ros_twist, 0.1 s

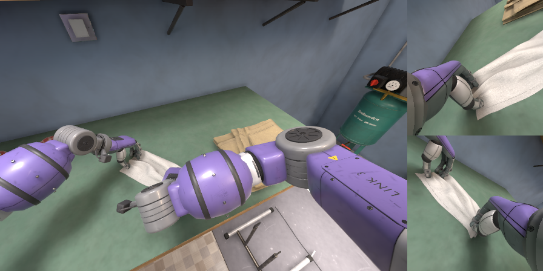R 447 58 21, 13 -1 -99, 98 -17 13, 0, tips 15 49 121, 21 53 126, 3 54 126, -13 48 122. L 590 225 16, 1 -1 -100, -86 50 -2, 36, tips 15 -20 125, 21 -69 125, 4 -73 125, -12 -65 122. Base. Head -5 42. Camera 176 -8 497, 74 -6 -67, -9 -100 0

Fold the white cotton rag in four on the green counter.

right_twist: {linear: {x: 0.003, y: -0.004, z: 0.001}, angular: {x: -0.11, y: -0.38, z: -0.15}}
right_gripper: {position: 0.000}
right_thumb: {thumb_x: -0.015, thumb_y: -0.110, thumb_z: 0.040}
right_index: {index_x: 0.001, index_y: 0.075, index_z: 0.020}
right_middle: {middle_x: 0.000, middle_y: 0.050, middle_z: 0.015}
right_ring: {ring_x: 0.005, ring_y: 0.031, ring_z: -0.005}
left_twist: {linear: {x: 0.000, y: 0.000, z: 0.000}, angular: {x: 0.00, y: 0.00, z: 0.00}}
left_gripper: {position: 0.035}
left_thumb: {thumb_x: 0.000, thumb_y: 0.000, thumb_z: 0.000}
left_index: {index_x: 0.000, index_y: 0.000, index_z: 0.000}
left_middle: {middle_x: 0.000, middle_y: 0.000, middle_z: 0.000}
left_ring: {ring_x: 0.000, ring_y: 0.013, ring_z: 0.000}
cmd_vel: {linear: {x: 0.000, y: 0.000}, angular: {z: 0.00}}
head: {pan: 0.00, tilt: 0.00}
